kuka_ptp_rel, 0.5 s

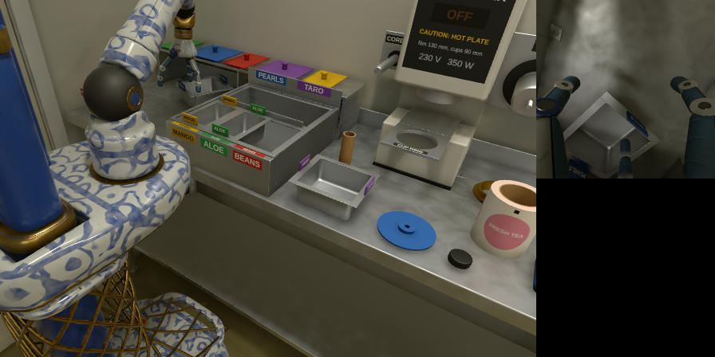R joints -12 51 32 72 -21 70 -42, 524 287 967, -12 0 -99, 8 100 -1, 135, tips 0 -76 147, 65 38 147, -66 38 147. Torso joints 576. Base. Camera -368 -646 1425, 70 44 -56, 56 -83 5

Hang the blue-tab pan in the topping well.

PTP_REL {A1 0.81, A2 0.24, A3 0.61, A4 9.15, A5 -2.67, A6 -8.96, A7 3.90}
GRIP(135.9)
